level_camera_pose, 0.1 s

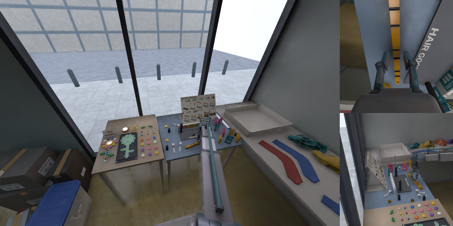R 277 822 683, 0 100 0, -41 0 91, 36. Base. Camera 823, 0 60 80, 100 0 0
R569705421500600500459500591036 B500500500

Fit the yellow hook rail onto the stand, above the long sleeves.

R569711421500600500459500591036
